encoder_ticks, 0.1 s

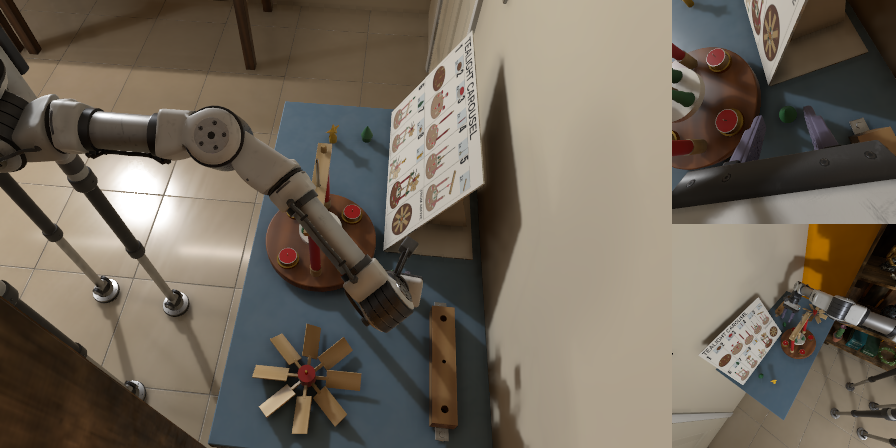R joints -16 95 124 53 -83 -91 50, 893 74 66, -4 64 -77, 100 6 0, 52. Torso joints 677. Base. Camera 909 -384 940, -15 52 -84, 96 27 0
1863,3125,3458,2653,1100,1011,2617,52,677,0,0,2048

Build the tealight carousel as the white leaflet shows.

1855,3126,3461,2676,1117,1032,2629,52,677,0,0,2048
